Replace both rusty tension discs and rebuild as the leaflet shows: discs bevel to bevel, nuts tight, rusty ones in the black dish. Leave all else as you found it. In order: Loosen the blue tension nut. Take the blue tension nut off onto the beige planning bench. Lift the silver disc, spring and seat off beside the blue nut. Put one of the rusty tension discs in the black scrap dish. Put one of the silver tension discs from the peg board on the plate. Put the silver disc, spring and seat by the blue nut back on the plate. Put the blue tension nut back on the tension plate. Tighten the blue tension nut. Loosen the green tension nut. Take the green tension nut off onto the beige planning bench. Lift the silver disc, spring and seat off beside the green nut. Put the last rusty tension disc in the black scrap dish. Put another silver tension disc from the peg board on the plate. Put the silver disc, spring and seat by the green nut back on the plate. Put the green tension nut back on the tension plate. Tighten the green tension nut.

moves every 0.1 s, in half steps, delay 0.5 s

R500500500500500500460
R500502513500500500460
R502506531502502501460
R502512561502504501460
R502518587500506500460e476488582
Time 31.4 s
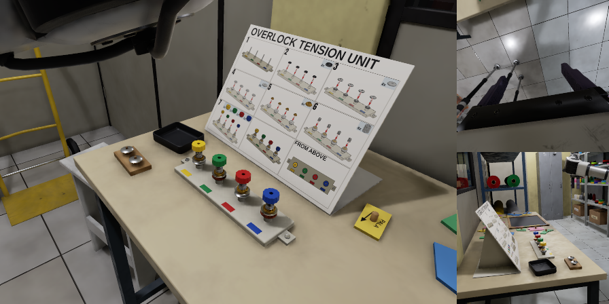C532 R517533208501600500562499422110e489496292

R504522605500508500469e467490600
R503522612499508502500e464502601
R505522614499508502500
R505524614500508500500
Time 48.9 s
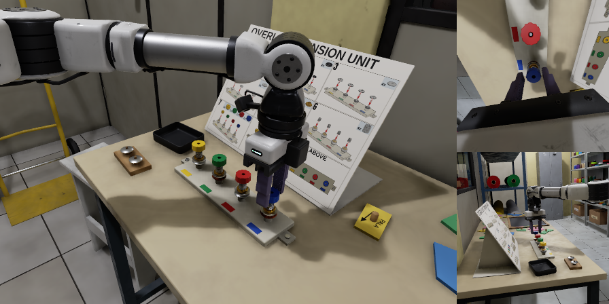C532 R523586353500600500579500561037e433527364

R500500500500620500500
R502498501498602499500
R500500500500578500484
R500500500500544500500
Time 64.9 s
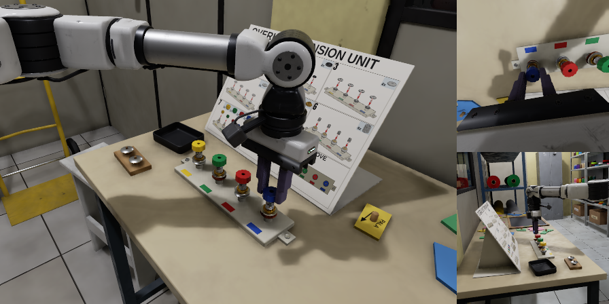C532 R523585353501600500415500553028e433527364

R500500497500398503500
R498500499502422501500
R498498499500456500500
R500496500
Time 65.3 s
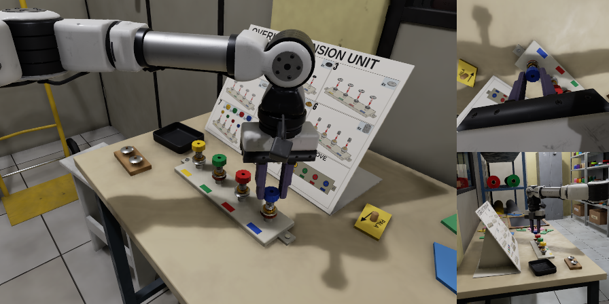C532 R523585353501600500405501470028e433528364

hold
R501496498500500500500
hold
hold
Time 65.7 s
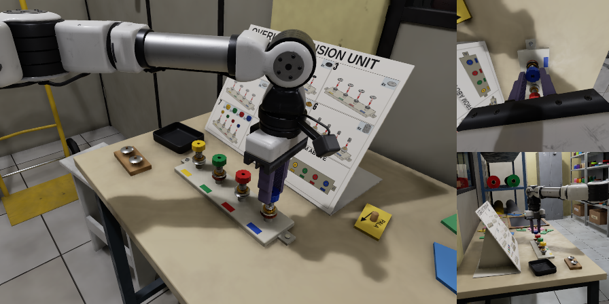C532 R523585353500600501443501418028e433528364

R500500500
R500492500
R500476500
R494466491500504500500
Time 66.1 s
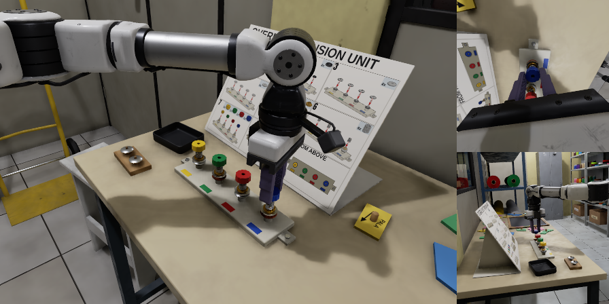C532 R523585353500600500445500416028e433528364

R485466474500510500500
R473478452500516500500
R462492431500522500500
R458518426500524500500e478518506
R462550434499526502500e486536502
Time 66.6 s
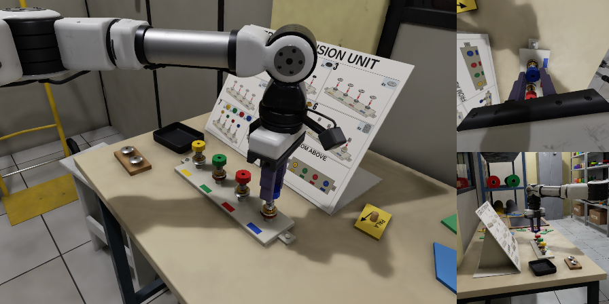C532 R523582353500600500445500416028e433526364

R474574455499524502500
R486582475497524500500
R496572489498518499500
R500558497
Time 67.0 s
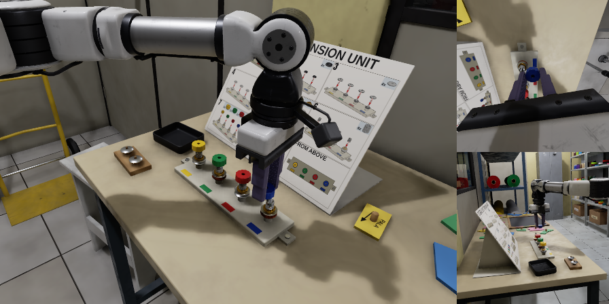C532 R517578342500600501435501424028e429526365

R500538500
R500518500
hold
hold
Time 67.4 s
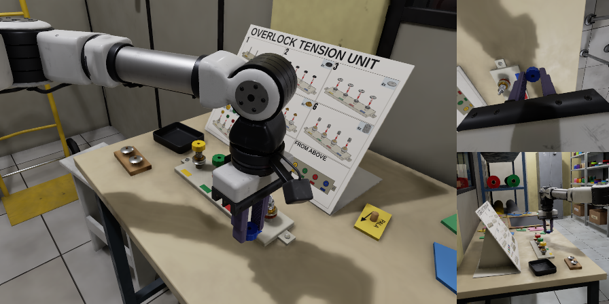C532 R512593334500600500423500436028e427534365

hold
R500504500
R500508500
R500510500
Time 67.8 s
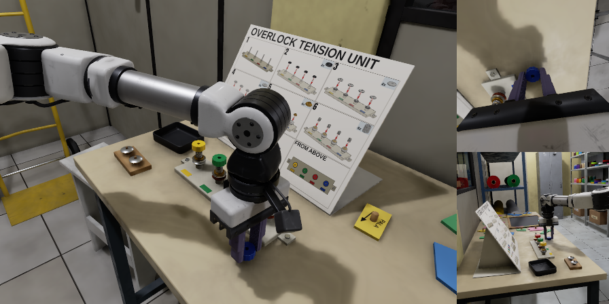C532 R512599334500600500422500437028e427536365

R500510500
R500510500
R500500500
hold
hold
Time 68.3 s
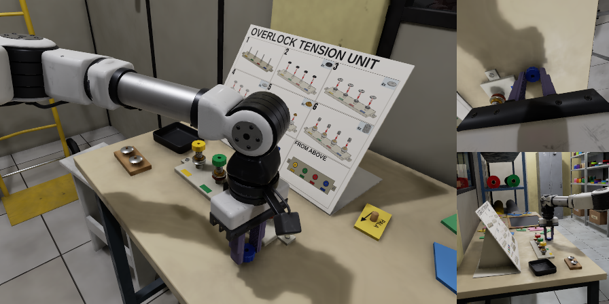C532 R512601334500600500422500437028e427537365

hold
hold
hold
R500500500500500500512
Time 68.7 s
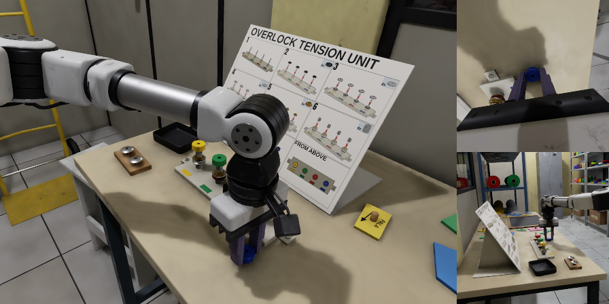C532 R512601334500600500422500437028e427537365

hold
hold
hold
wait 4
R500476500
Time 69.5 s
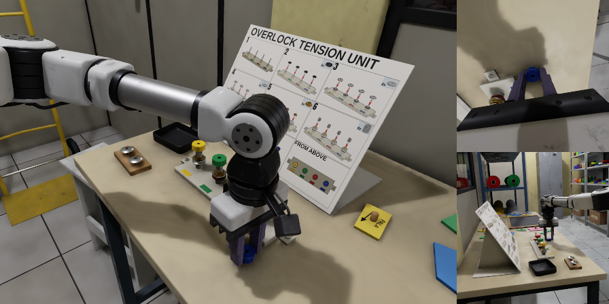C532 R512601334500600500422500437040e427537365

R502450501500498500500
R504426508500490500500
R510418517500480500500
R520428540500476500500
R533448560500474500500
R541480576499474502500
